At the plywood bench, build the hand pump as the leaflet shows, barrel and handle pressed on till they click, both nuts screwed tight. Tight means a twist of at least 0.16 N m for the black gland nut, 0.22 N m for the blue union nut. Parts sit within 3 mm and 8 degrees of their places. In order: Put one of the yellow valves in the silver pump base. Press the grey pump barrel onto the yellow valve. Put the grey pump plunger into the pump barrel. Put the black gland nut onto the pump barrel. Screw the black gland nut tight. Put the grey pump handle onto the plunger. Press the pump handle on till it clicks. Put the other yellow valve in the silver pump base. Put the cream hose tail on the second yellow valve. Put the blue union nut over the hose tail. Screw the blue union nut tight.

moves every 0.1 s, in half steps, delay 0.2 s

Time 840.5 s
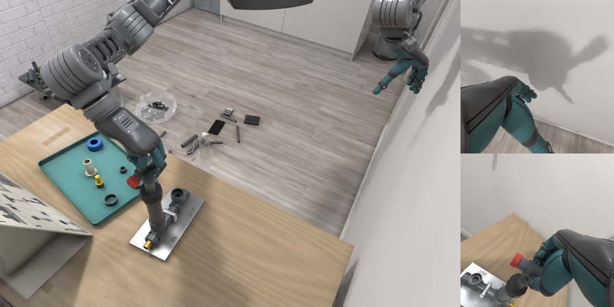C545 R463625360501600499590499457018t515530624i523563625m507564623r490543556e438597455 L613613422494600500403494476096t515512623i521394624m504394625r487393622e639539489

R499506502
R500498500
R500498500
hold
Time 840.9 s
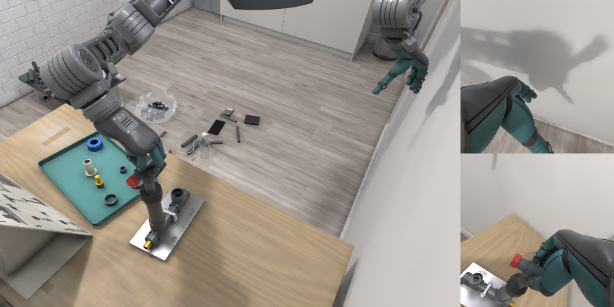C545 R462624360500600500590500457019t515530624i523564625m507564624r490543555e439597454 L613613422494600500403494476096t515512623i521394624m504394625r487393622e639539489

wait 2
Rt503529488i498486495m499487495
Rt501510498i499495499m499495499
Rt500499500i500501500m500501500
Rt500497500i500503500m500503500
Rt500496500i500505500m501505500
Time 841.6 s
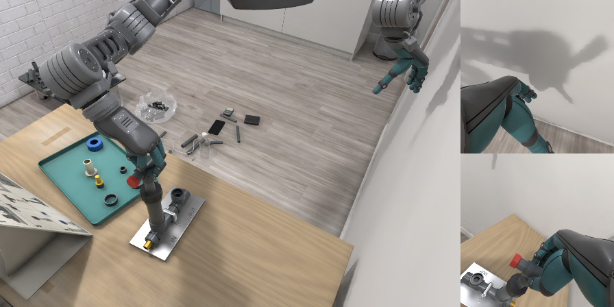C545 R462624360500600500590500457020t515530624i523564625m507564624r490543555e439596454 L613613422494600500403494476096t515512623i521394624m504394625r487393622e639539489

Rt500488499i500513500m500513500r500498504
Rt500489500i500510500m500510501r500497506
Rt500493500i500506500m499505501r500498508
hold
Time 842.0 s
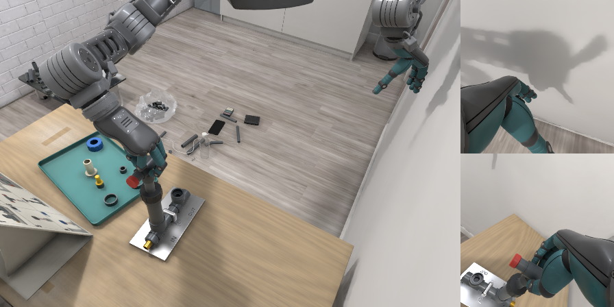C545 R462624360500600500590500457032t515524624i523571625m507571624r490543556e439596454 L613613422494600500403494476096t515512623i521394624m504394625r487393622e639539489

Rt500501500r500500504
R500498500t500501500r500500503
R500484500
R500468500
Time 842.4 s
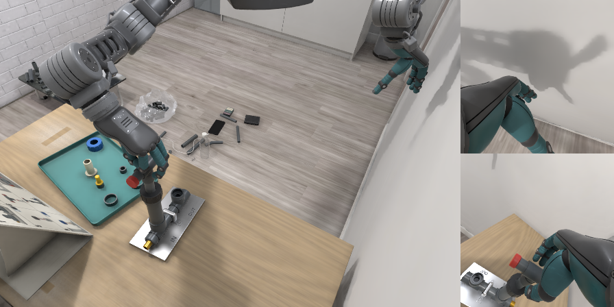C545 R462624360500600500590500457045t515517624i523577625m506576625r490541564e439596454 L613613422494600500403494476096t515512623i521394624m504394625r487393622e639539489

R500462500
R500470500
R500482500
R500494500
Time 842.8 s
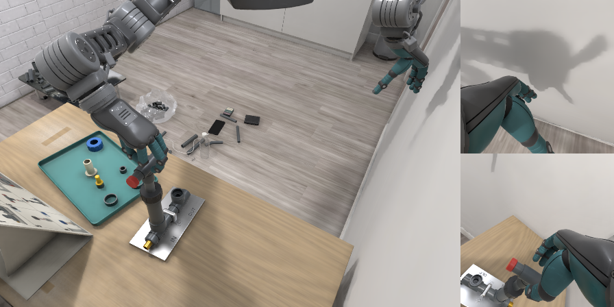C545 R462619360500600500590500457044t515517624i523577625m506576625r490541566e439594453 L613613422494600500403494476096t515512623i521394624m504394625r487393622e639539489

hold
hold
hold
hold
Rt500497501i500504501m499496498
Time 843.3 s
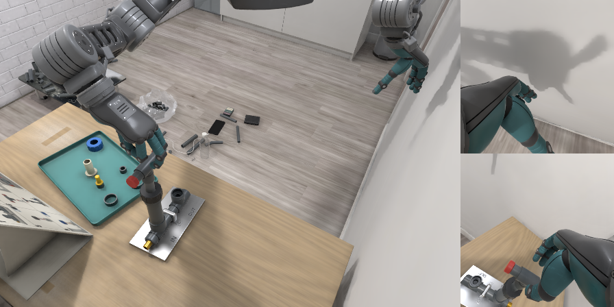C545 R462617360500600500590500457044t515517624i523577625m506576625r490541566e439593453 L613613422494600500403494476096t515512623i521394624m504394625r487393622e639539489

Rt500488502i497514502m499483488
Rt500478501i495521501m499470468
Rt500476498i493522497m500474459
Rt500483497i494515496m501486467
Rm501499483
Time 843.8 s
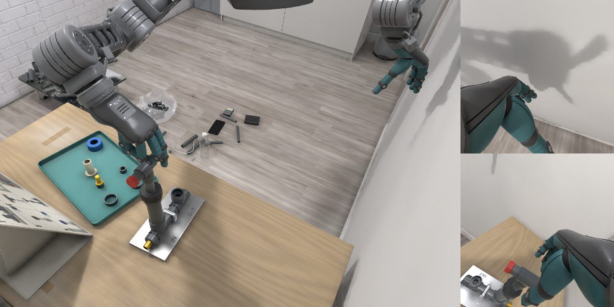C545 R462617360500600500590500457058t515500626i520595627m505550602r490541566e439593453 L613613422494600500403494476096t515512623i521394624m504394625r487393622e639539489

Ri499505498m501500492
Rm500500496
R499496502t500504501i500494501
R500480515497508503500t500511501i500488500
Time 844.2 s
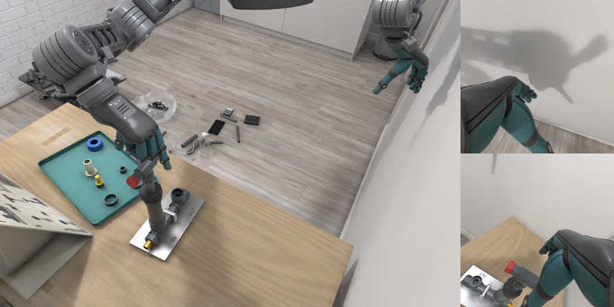C545 R462617360500600500590500457070t515488623i515602625m506544576r490541566e439593453 L613613422494600500403494476096t515512623i521394624m504394625r487393622e639539489

R497464531496520505500t500515501i500490500
R486470551495530507500t500512500i500494499
R476490559493534506500t500511500i500491499
R470512559491536505500t500512500i500489500e419500589
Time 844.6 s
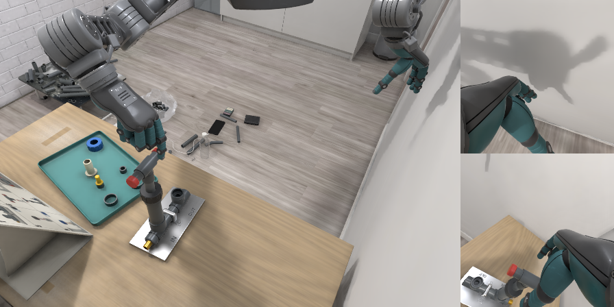C545 R462612365497600498586501448051t515501625i515590626m506544575r490541566e435594456 L613613422494600500403494476096t515512623i521394624m504394625r487393622e639539489

R469524550491536505500t500512500i500489500
R471530540491536505500t500511500i500488500
R474534534492536503500t500509500i500488500
R477534531492536503500t500509500i500494500
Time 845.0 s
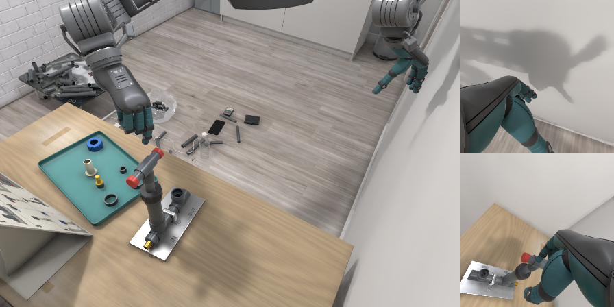C545 R455615376492599493569501428031t515515625i515578626m506544575r490541566e419595474 L613613423494600500403494476096t515512623i521394624m504394625r487393622e639539489

R478534530491536505500t500504500i500498500
R478534525489536504500t501508498i501489497m500500498r500500499
R479532523488536501500t500503500i500497500m500500499r500499500
R479530523488536501500t501510498i501490498m500500499r500500499
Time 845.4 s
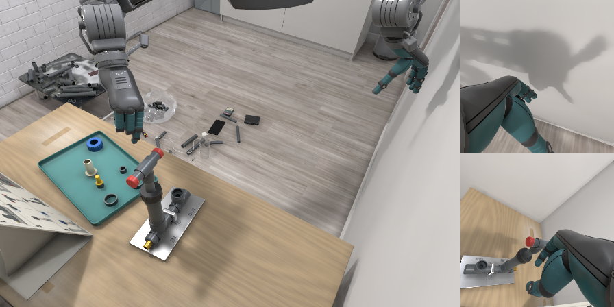C545 R450621382487599490548497412018t515524625i515570626m506544575r490541566e412596487 L613613422494600500403494476096t515512623i521394624m504394625r487393622e639539489

R480530522488538503500t500499501i499504501m500500501r500500501
R481530518488538503500
R484530517488536501500
R484528517488534501500
